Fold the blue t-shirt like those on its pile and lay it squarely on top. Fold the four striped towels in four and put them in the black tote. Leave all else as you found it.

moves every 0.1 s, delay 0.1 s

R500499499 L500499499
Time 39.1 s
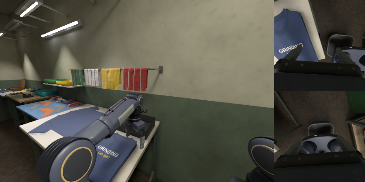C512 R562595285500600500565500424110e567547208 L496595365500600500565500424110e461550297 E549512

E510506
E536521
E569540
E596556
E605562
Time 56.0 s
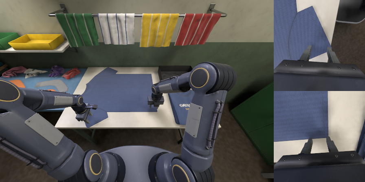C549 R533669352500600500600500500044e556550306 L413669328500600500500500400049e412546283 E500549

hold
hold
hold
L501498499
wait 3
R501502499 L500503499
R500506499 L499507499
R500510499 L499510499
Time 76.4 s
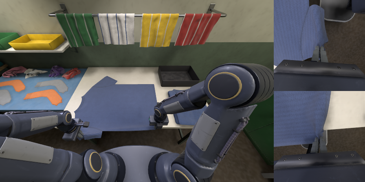C549 R532668314500600495600500500003e556540289 L412660299500600497500497400003e419537256 E500549

R500490506497500500500 L502481514497500500500
R500490507496500500500 L501482514497500500500
R501490508496500500500 L501482515496500499500
R500490509496500500500 L501483517496500500500
R500491510496500500500 L501485518496500500500
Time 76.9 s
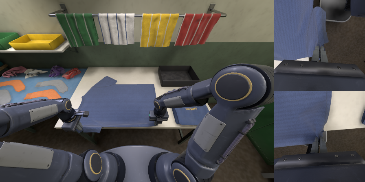C549 R532662318500599489600500500003e559540289 L413650307500600491500491400003e419538257 E500549

R500491510495500500500 L501486518496500500500
R501492510495500500500 L501488518496500500500
R501494511496500500500 L501489519496500500500
R500496512495500500500 L501491520495500500500
R500496512495500500500 L502493521495500500500
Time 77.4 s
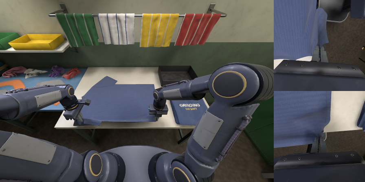C549 R532658324500598480600500500003e559542293 L413644318500598483500483402003e417539266 E500549

R501497512495500500500 L502494523495500500500
R501497512495500500500 L501495522495500500500
R500497512495500500500 L501495522495500500500
R500497512495500500500 L501496521496500500500
R500498512495500501500 L501497521496500500500
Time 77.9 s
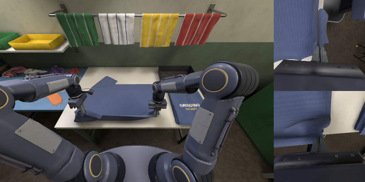C549 R532657331500596470600500500003e557546300 L413641330500596473500473404003e415544280 E500549

R501499512495500501500 L501498521495500500500
R501500512495500500500 L501501521495500500500
R500502512494500500500 L501503522495501500500
R500504511494500500500 L501505521495501500500
R501504511494500500500 L502507521495500501500
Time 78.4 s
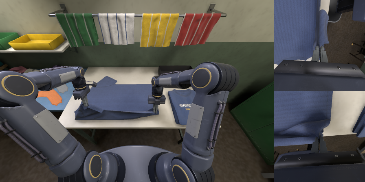C549 R532657338499592460600501500003e555552308 L414642342500593464499464407003e416551295 E500549

R501505511495500500500 L502509520495500501500
R501506511495500500500 L501510519495500500500
R500506511494499500500 L501511519495500500500
R500506510494500500500 L501512518495500500500
R500507510494500500500 L502513518494500500500
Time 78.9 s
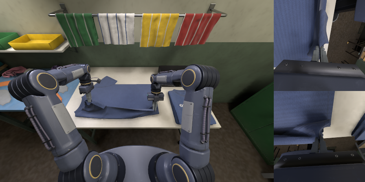C549 R532660345500587450600500500003e553561317 L414647354500589455500455411003e417562310 E500549

R500508509494500500500 L502513517494500500500
R500509508494500500500 L502514516495500500500
R501509508494500500500 L501516515495500501500
R501509508495500500500 L501517513494500501500
R500509507495500501500 L501517512494500500500
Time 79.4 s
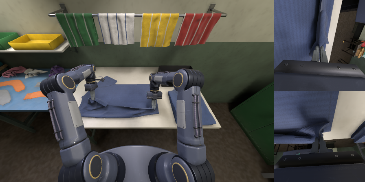C549 R532665350500580441600500500003e550572325 L415656363500584446500446416003e420578323 E500549

R500509506495500501500 L501518512496500500500
R501510506495500500500 L500519511497500500500
R501510505496500500500 L500519510496500500500
R501510505496500500500 L500520509496500500500
R500508504497500500500 L501518507497500500500
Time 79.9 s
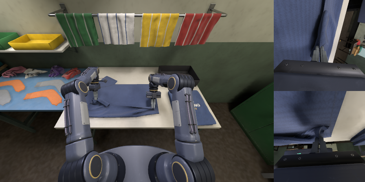C549 R532671353499575434600501500003e549583331 L415666370500579439500439421003e424597332 E500549

R500507502498500500500 L501515504498500500500
R500505501498500500500 L500511501498500500500e512526508
R501503501 L500508501e517520507
R501501500
L502500499500501501500
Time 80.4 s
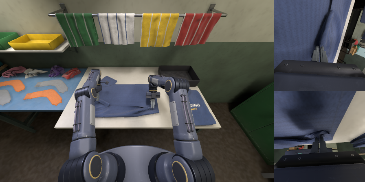C549 R532674355499572431600500500003e548587333 L415673372500577436500436423003e430608335 E500549

hold
hold
L500499498
hold
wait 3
R501497495499499500500
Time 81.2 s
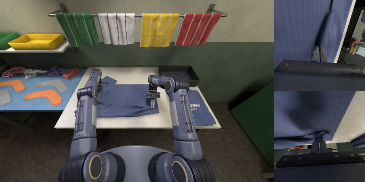C549 R532674355499572431600500500003e548587333 L415673372499577436500436423003e430608335 E500549

R500492491 L501498497
R500488487499500500500 L501496496
R500485484 L501495495500499499500
R500484483499500500500 L500495494
R500484483 L500495492
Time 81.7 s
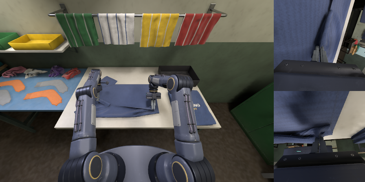C549 R532668348500571429600500500003e549579329 L415672371501577436500436423003e429604334 E500549

R500485483498500500500 L501494492499500500500
R500485482 L501493492
R500486482 L500492491
R500486481 L500491489e502483496
R501487481 L501490487
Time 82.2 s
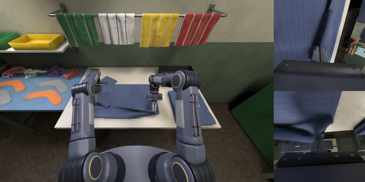C549 R532660339500570428600500500003e551569323 L415669367501576435500435424003e429595333 E500549

R501487481 L501490486
R500487481 L500489485
R500488483499499500500 L500490486
R501495494496500500500 L500495493
R501502504493500500500 L501500500
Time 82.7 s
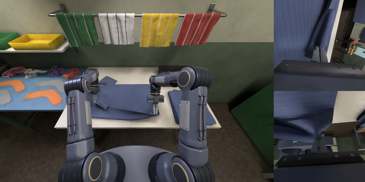C549 R532655332500568427600500500003e553563319 L415664361501577436500436423003e429585330 E500549

R501507512492500500500 L501504505
R500509514493500500500 L500504506
R501510513494500500500 L500504505
R501509510496500500500 L500503505
R500506507498500500500 L501502503
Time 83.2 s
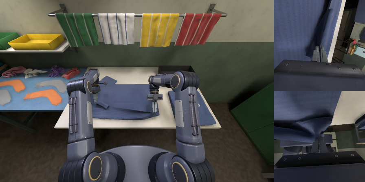C549 R532659338500558419600500500003e550576327 L415667364501576435500435424003e429590331 E500549

R500504505499500500500 L501501502
R501502502
L500500499
hold
hold
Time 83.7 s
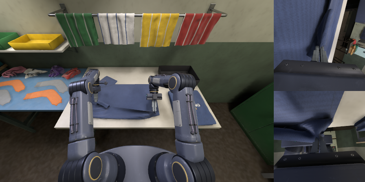C549 R532661340500558418600500500003e550578329 L415667365501576435500435424003e429592332 E500549

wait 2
L501499499
hold
R500500502 L501500500
R500502509499500501500 L501502504
R500504513500500501517 L501503507501500501515
R500503512501500500500 L501501509502500501500
R500500508503499500537 L500498508502501500533
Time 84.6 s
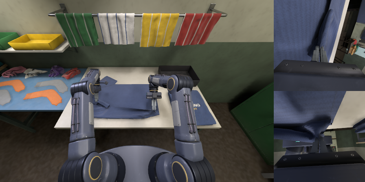C549 R532662345500558418600500500010e549582331 L415668368500577437500437423012e430596333 E500549

R501499506503499500500 L500497507502500500500
R501497507504499500520 L500495507503500500516
R501494510507495501500 L499490509506500500500
R501489513510492501500 L498484511509500500500
R501482515511490501500 L496478510511500500500
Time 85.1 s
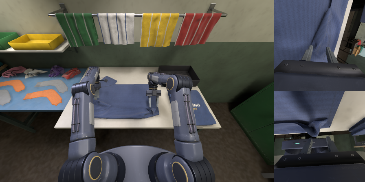C549 R532659350505566425600501507044e548580329 L414664374500583444500444417042e429594332 E500549

R501479515511489502500 L494475508511500500500
R502481514511489503500 L492476505510500500500
R502485513511490504500 L492479502509500500503
R503487512511490505500 L492481501509500500500
R503487511512490506500 L491481500509500500500
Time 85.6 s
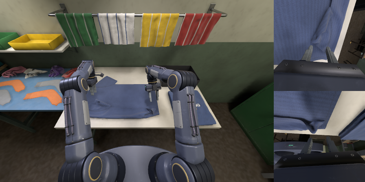C549 R533650359513581443596503527044e547570324 L410653377500592460500460408042e427579326 E500549

R504487511512490506500 L490481500508500500500
R506487511511491505500 L489482499508500500503
R507488511511491506500 L488483499508500500503
R507488511511490506500 L487482499508500500503
R508488510511490506500 L486482498509500500500
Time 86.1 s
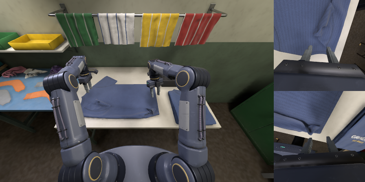C549 R536644365512592464589506545044e552561317 L403643377500597475500475403045e423568318 E500549

R509489509511490505500 L485484497509500500500
R510489509512490506500 L484484496508500500500
R510490508512491506500 L484485495508500500500
R511491507511491506500 L482486493508500501500
R511493506510491505500 L482487492508500501500
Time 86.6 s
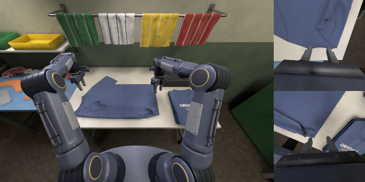C549 R541638370506599486579504562044e560553309 L394635376500600490500490400045e419560308 E500549

R510494505510491505500 L484489493507500500500
R508495503508493504500 L487491494505500500500
R507496502506495503500 L490494495504500500500
R505498501504497502500 L494496496503500500500
hold
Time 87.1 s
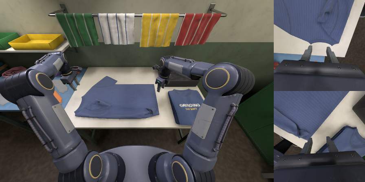C549 R545636373501600500570500571044e566550303 L387631373500600500500500400045e416555302 E500549

hold
hold
R495503493500503500504
R489507487500506500510
R483511481500509500500
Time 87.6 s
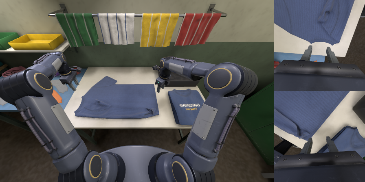C549 R542638370501600500573500568047e566549302 L387631373500600500500500400045e416555301 E500549

R480516477500512500514
R480519477500513500500
R480521478500513501507
R481524479500513501500
R483526480500514500508
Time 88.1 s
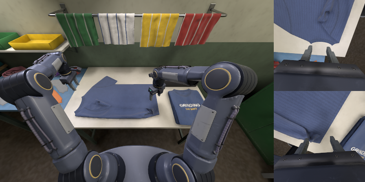C549 R531649359500600500587500549068e561547300 L387631373500600500500500400045e416555301 E500549

R485528481500515500500
R488529484500515501506
R490532486500514501500
R493532490500512500500
R496528493500507500500
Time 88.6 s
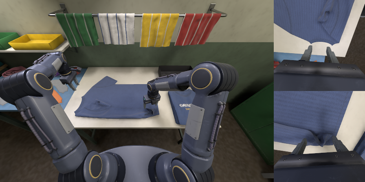C549 R525666351500600500597500524082e553550305 L387631373500600500500500400045e416555301 E500549

R498526494
R499519497
R500513498
R501507499
hold
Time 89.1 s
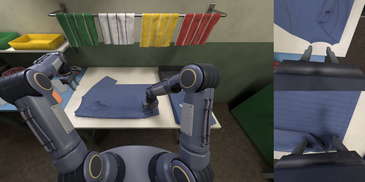C549 R524675350500600500598500522082e549554310 L387631373500600500500500400045e416555301 E500549

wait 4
R501500499
R501501499
hold
R500501499
R500501499
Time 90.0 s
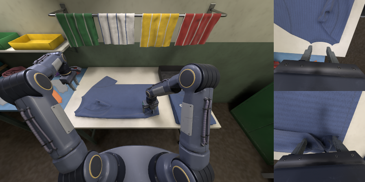C549 R524676350500600500597500522082e549554311 L387631373500600500500500400045e416555301 E500549

hold
R501500499
hold
R501500499
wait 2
R501500499500500500506
hold
R503500500501500500511
R504501500
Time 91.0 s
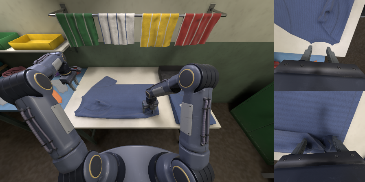C549 R524677350500600500597500522092e549554311 L387631373500600500500500400045e416555301 E500549

R504501500500500500506
R504501500
R504501500500500500506
R504501500
R504500500500500500505
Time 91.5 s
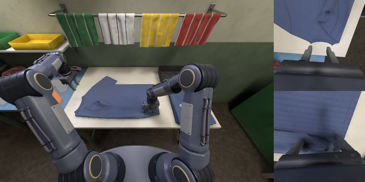C549 R526677350500600500597500522104e550555311 L387631373500600500500500400045e416555301 E500549

R504500500
R504499500
hold
R502500499
hold
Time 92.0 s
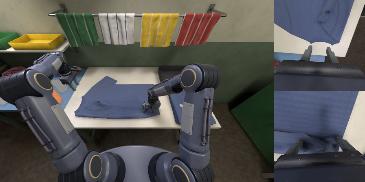C549 R527677351500600500597500522109e551555311 L387631373500600500500500400045e416555301 E500549

hold
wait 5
R501493499
R502486500
R502478500
R501474500
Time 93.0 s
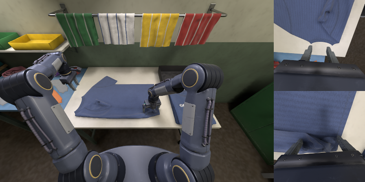C549 R528673351500600500597500522109e553552308 L387631373500600500500500400045e416555301 E500549

R501475499
R501479499
R501484500
R502489500
R501494499
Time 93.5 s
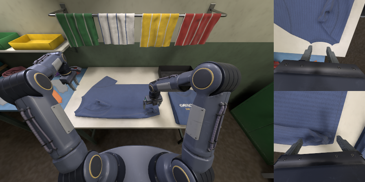C549 R528662351500600500597500522109e555548302 L387631373500600500500500400045e416555301 E500549

hold
hold
hold
R504499499501495500496
R506498498501490500488
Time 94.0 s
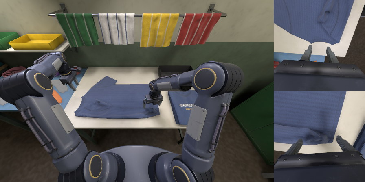C549 R529661351500600500597500525109e556547302 L387631373500600500500500400045e416555301 E500549

R509498497500486501500
R510498496500483501482
R510498497500481500500
R509498497500481500492
R509498497500481500500
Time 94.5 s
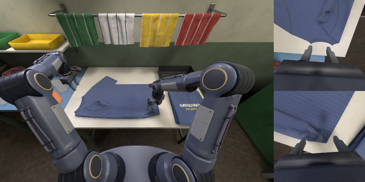C549 R533660350499600500584501554081e562547300 L387631373500600500500500400045e416555301 E500549

R509499497500482500493
R507499497500482500500
R506499497500481500492
R505499497500481500500
R504500497500481500496
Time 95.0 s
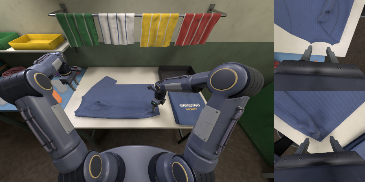C549 R537660349499600500560501580066e567548300 L387631373500600500500500400045e416555301 E500549

R503500497500481500500
R503501498500481500496
R503502498501482500500
R502504497501482500496
R501506497500481500500
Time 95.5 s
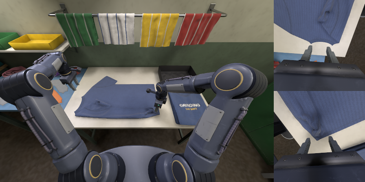C549 R538661348499600500528500596054e570549300 L387631373500600500500500400045e416555301 E500549

R501508498500482500500
R501511499500483500500
R501515499500485500500
R501519499500492500500
R501521499500498500497
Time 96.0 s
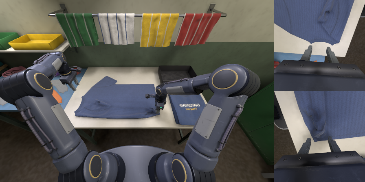C549 R538669347500600500500500600054e571553305 L387631373500600500500500400045e416555301 E500549

R501518498
R500512499
R500506499
hold
hold
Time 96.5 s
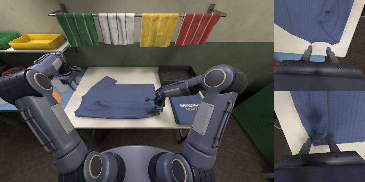C549 R538675347500600500500500600051e570555308 L387631373500600500500500400045e416555301 E500549

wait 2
R500499499500500500497
hold
R501499499500500500497
hold
R501500499501500500497
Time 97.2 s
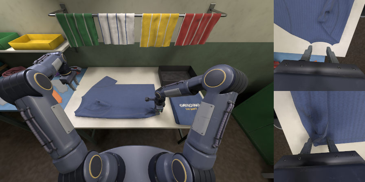C549 R538674347500600499500501600045e570555308 L387631373500600500500500400045e416555301 E500549

hold
R500499499500500500497
hold
R500500500500500500497
hold
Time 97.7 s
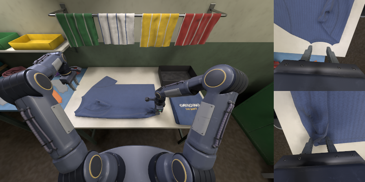C549 R538674347500600500500500600036e570555308 L387631373500600500500500400045e416555301 E500549

R501499499500500500497
R501499499
R501500499500500500497
R500500499
R500499499500500500497
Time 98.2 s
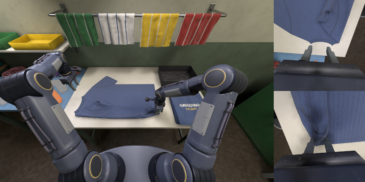C549 R538675347500600500500500600030e570555308 L387631373500600500500500400045e416555301 E500549

hold
R501499499500500501497
hold
R500500499500500500497
hold
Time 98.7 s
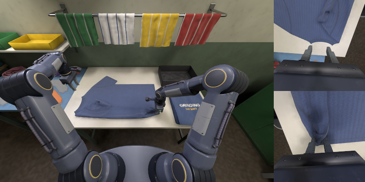C549 R538675347499600499500501600021e570555308 L387631373500600500500500400045e416555301 E500549

R500500499500500500497
hold
R501499499501500500497
hold
R500499500500500500497
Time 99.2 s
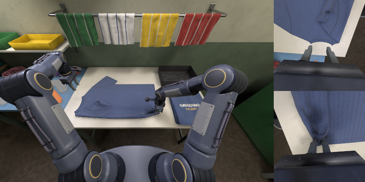C549 R538675347499600500500500600015e570555308 L387631373500600500500500400045e416555301 E500549

hold
R501500499500500500497
hold
R501499499500500500497
hold
